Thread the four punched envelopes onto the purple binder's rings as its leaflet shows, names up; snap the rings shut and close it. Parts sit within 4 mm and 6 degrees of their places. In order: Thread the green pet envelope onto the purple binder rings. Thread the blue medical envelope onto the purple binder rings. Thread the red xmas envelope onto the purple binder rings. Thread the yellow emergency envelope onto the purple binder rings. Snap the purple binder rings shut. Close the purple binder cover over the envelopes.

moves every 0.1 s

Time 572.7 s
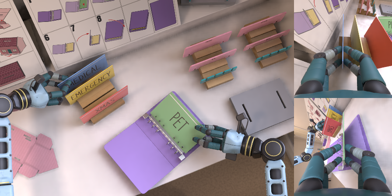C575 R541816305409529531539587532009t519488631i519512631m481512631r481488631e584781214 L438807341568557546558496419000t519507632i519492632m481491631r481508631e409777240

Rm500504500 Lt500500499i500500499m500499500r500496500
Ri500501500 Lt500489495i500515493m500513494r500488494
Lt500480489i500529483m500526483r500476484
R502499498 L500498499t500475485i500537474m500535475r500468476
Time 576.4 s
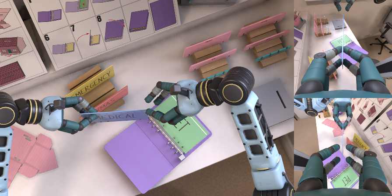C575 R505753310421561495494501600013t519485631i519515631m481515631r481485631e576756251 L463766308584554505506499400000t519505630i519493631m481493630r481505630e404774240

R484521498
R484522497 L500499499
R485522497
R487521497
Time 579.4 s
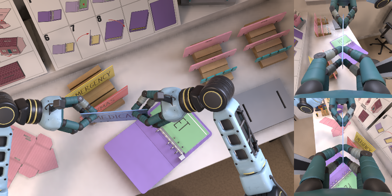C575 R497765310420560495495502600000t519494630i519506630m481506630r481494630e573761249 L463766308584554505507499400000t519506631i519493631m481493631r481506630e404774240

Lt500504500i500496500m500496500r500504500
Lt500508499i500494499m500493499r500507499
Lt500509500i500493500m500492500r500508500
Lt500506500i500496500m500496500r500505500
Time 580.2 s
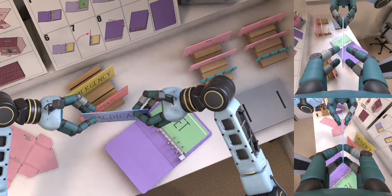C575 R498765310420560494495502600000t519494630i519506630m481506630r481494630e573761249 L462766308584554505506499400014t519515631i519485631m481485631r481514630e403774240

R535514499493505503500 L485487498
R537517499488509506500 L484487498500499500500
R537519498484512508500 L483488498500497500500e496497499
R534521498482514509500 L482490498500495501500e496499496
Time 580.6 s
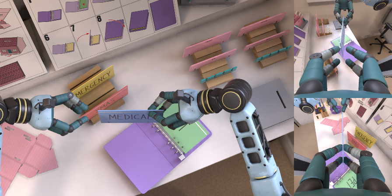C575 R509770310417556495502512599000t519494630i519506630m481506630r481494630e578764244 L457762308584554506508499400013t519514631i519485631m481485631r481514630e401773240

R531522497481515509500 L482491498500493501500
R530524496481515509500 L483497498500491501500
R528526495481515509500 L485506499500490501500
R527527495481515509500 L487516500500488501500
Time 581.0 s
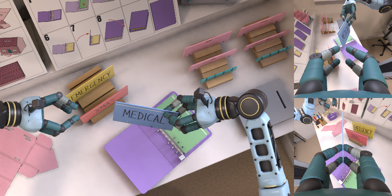C575 R518777309412547498515533593000t519494630i519506630m481506630r481494630e582769237 L452761307582555513516499401013t519514631i519485631m481485631r481514630e400773237

R525528494480515509500 L489522501501487501500
R525529493480515509500e509512477 L490526501501487501500
R525530492480515509500e509511477 L492530500501487502500
R525531492480515509500 L493534500500488502500
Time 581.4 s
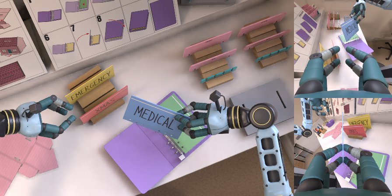C575 R526786308408538504525554581000t519494630i519506630m481506630r481494630e585773230 L448768308580555525529500404013t519514631i519485631m481485631r481514630e401777229

R525530492480515509500 L494537499500488502500
R524530492481515509500 L496537500500488502500
R523530493481516509500 L498536502500488502500
R521530494481516509500 L501535503501488501500
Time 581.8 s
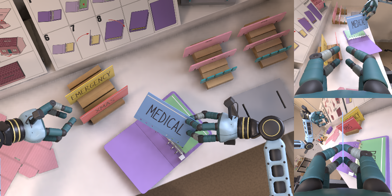C575 R532794306406531510530570565000t519494630i519506630m481506630r481494630e587776223 L447778309575557533540501408013t519514631i519485631m481485631r481514630e403780220

R520530496480516509500 L502534503501488501500
R517530497481515509500 L502530503501489501500
R515530497481515508500t500520488m500468476r500532476 L502525502500490501500
R511527497484513507500 L503519502500492501500
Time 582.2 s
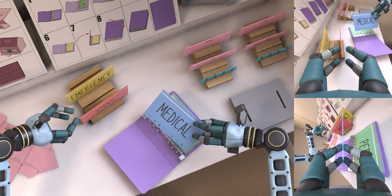C575 R539804305405525522532586541000t519494630i519506630m481506630r481494630e586779218 L447789311570557543552502414013t519514631i519485631m481485631r481514630e407783214

R509522497487511506500 L504517502500494501500
R506516497491508504500 L503513501501495501500
hold
hold
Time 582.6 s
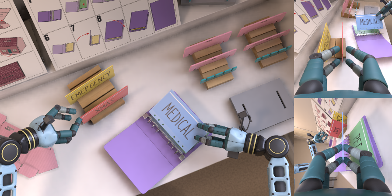C575 R541810305407523528530591527000t519494630i519506630m481506630r481494630e585780215 L448794311567557547557502418013t519514631i519485631m481485631r481514630e409784212

hold
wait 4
R499499499 L500500500
hold
hold
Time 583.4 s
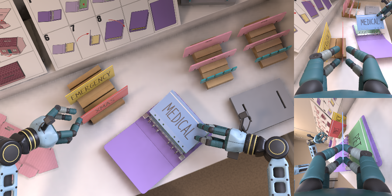C575 R541811305407523529531591526000t519494630i519506630m481506630r481494630e585780215 L448794312566557548557503418013t519514631i519485631m481485631r481514630e410784212

hold
hold
R501504500 L505507502499500500500
R502508501500500499500 L510516506
R502510501500500498500 L515524510
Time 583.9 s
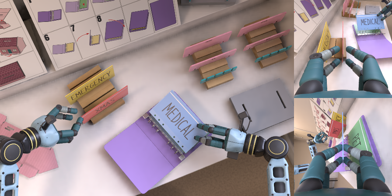C575 R541811305407523529531591527000t519494630i519506630m481506630r481494630e585780215 L449796312566558548557502418013t519514631i519485631m481485631r481514630e410784212

R502509500501500497500 L516527511
R500507499502500497500 L516526510
R500506498502500497500 L514523509
R499504498502500497500 L510516506
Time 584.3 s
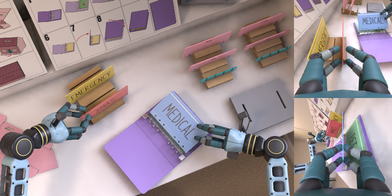C575 R542814305408525529533590527000t519494630i519506630m481506630r481494630e585780216 L453803316567558547557502418013t519514631i519485631m481485631r481514630e413786215

R499503498502500497500
R499502498503500496500
R499501498503500496500
R498500498503500496500
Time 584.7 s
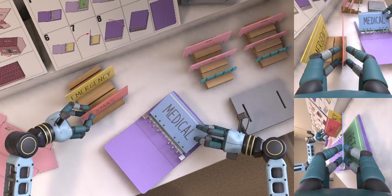C575 R541815305409528530537588530000t519494630i519506630m481506630r481494630e585781215 L455807317566558547557502418013t519514631i519485631m481485631r481514630e414786215

R499500498503500497500
R499500499
hold
hold
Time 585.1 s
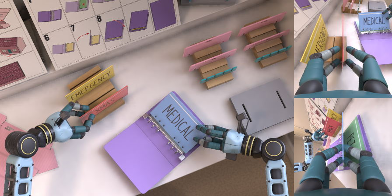C575 R541815305409529530539586532000t519494630i519506630m481506630r481494630e585781214 L455807317566558547557502418013t519514631i519485631m481485631r481514630e414786215

hold
Rt500515492i500475484m500474483r500526483 Lt500496500i500505500m500504500r500496500
Rt500505498i500491496m500491496r500509496
Rt500499500i500501500m500501500r500499500 Lt500496500i500505500m500504500
Rt500497500i500503500m500503500r500497500 Lt500496500i500505500m500504500r500496500
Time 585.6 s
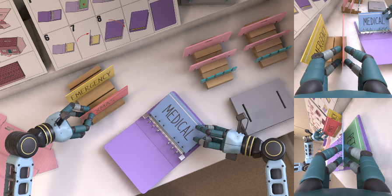C575 R541816305409529530539586532000t519493630i519507630m481507631r481493630e585781214 L455807317566558547557502418005t519511631i519489631m481488631r481511630e414786215

Rt500495500i500505500m500505500r500495500 Lt500496500i500505500m500504500
Rt500494500i500506500m500507500r500494500 Lt500496500i500505500m500504500r500496500
Ri500506500r500494500 Li500502500m500504500r500496501
Rt500497501 Lt500501500i500500499m500500501
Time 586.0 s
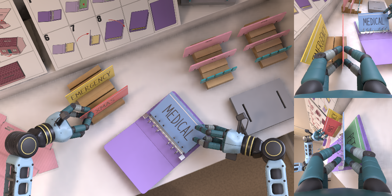C575 R541816305409529530539586532009t519487630i519513631m481513631r481487631e585781214 L455807317566558547557502418000t519508631i519492632m481491631r481508631e414786215

Rr500498500 Lt500495498i500509496m500507497r500494497
Ri500501501 Lt500486493i500523488m500521489r500481489
Lt500478487i500533478m500532478r500470479
Lt500477485i500535475m500534475r500468476
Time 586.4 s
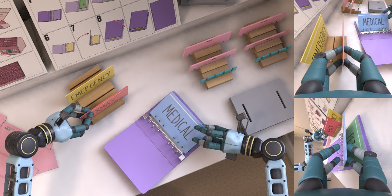C575 R541816305409529530539586532013t519486631i519515631m481515631r481485631e585781214 L455807317566558547557502418000t519507630i519494631m481494631r481506630e414786215

R501499498 L500498499i500534475
R510495495 L500492499t500478486m500532476
R520490492 L500485499
R527482490503498498500 L500478499
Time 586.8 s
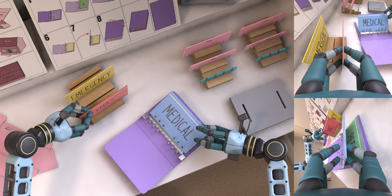C575 R543815304409530530539586532013t519486631i519515632m481515631r481485631e586780213 L455805317566558548557502418000t519506630i519494631m481494630r481506630e414786215

R528474490506494497500 L500473499
R520466492511490495500 L500468499
R510460496514486494500 L499464499
R499456499517484493500 L499463499500502500500
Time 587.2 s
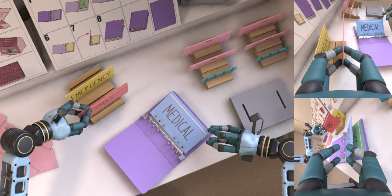C575 R550806302409531526540581543013t519486631i519515632m481515631r481485631e591778212 L455796317566558548557502418000t519506630i519494631m481494630r481506630e412785217

R490454502518483492500 L500463498500504500500
R482453505518483492500 L501465497500507499500
R476452507518483492500 L502467496500509499500e495495520
R469451508518483492500 L503471495500511499500
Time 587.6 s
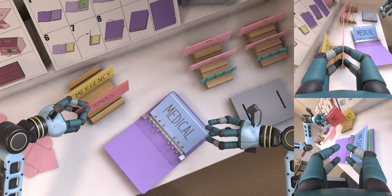C575 R546792303408535516537568564013t519486631i519515632m481515631r481485631e593774218 L456785316569558544553502415000t519506630i519494631m481494630r481506630e410783222

R464449509519483492500 L504475495500513499500
R460446510519483492500 L505478494500514499500
R458445510519484492500 L506480492500515498500
R458444510519484492500 L506480491500515498500
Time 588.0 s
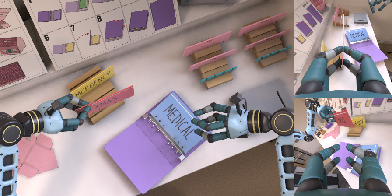C575 R535776306409541507529550582013t519486631i519515632m481515631r481485631e591770228 L457778315575557534540501409000t519506630i519494631m481494630r481506630e408781228

R458445508519484492500 L507481490500515498500
R460448507519484492500 L507482490500515498500
R461453506519484492500 L508483490500514499500
R462461505519484492500 L508483490500514499500
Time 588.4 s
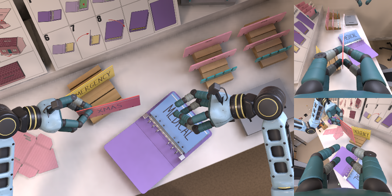C575 R522760309412548500517530594013t519486631i519515632m481515631r481485631e586764240 L460773312580556521526500403000t519506630i519494631m481494630r481506630e407779233

R464469504519484492500 L508484490500513499500
R467479503518485492500 L507486491500512499500
R470486502517486492500 L506488492500511499500
R475493501514488493500 L505490494500509499500
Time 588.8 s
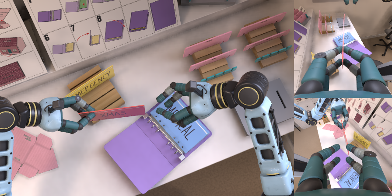C575 R512753310417555496504513599013t519486631i519515632m481515631r481485631e581757249 L462769309582555512514500401000t519506630i519494631m481494630r481506630e407777238

R481497500511490495500 L505491495499507499500t500479487r500469476
R489499500507494497500
hold
L501498498500501500500
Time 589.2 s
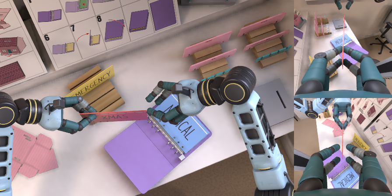C575 R506752311421560495494502600013t519486631i519515632m481515631r481485631e577755251 L463766308584555505507499400000t519506630i519494631m481494630r481505630e407776240

R500499498501500500500
hold
hold
hold
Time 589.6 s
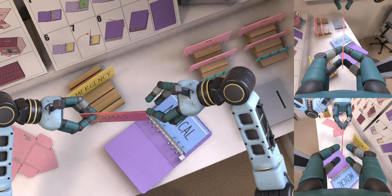C575 R506752310421561495494501600013t519486631i519515632m481515631r481485631e577755251 L463766308584555505506499400000t519506630i519494631m481494630r481505630e407776240

hold
R495505497499501500500
R490511496499502500500
R485517495
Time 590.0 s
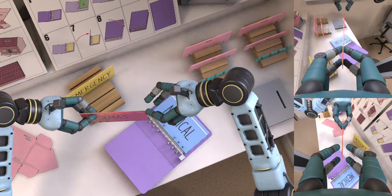C575 R505753310421561495495501600013t519486631i519515632m481515631r481485631e577755251 L463766308584555505506499400000t519506630i519494631m481494630r481505630e407776240

R484520495499502501500
R484522496
R485522497
R486521498
